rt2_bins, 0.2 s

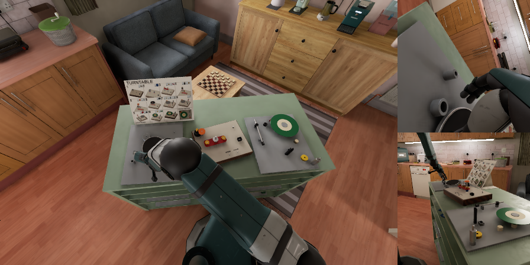R 159 649 56, 37 23 -90, -32 94 11, 65, tips 15 8 125, 21 88 126, 4 88 125. Base. Head 32 58. Camera -2 210 903, 45 28 -85, 53 -85 0

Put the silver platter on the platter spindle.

0 128 128 124 128 128 128 70 128 128 128 128 128 128 128 128 128 128 128 128 128 128
